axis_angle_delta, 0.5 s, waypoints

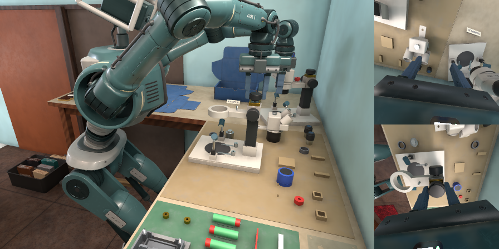R 455 -78 226, 0 1 -100, 100 -6 0, 38. L 574 131 191, 0 0 -100, 16 99 0, 71. Base. Camera 325 -852 472, -9 91 -41, 100 10 -1

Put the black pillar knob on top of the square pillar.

right position: 0.0 -0.1 0.0; rotation: -0.07 -0.01 -1.00 11.2; gripper: 5.3
left position: 0.0 0.0 0.0
base: 0.0 0.0 0.0
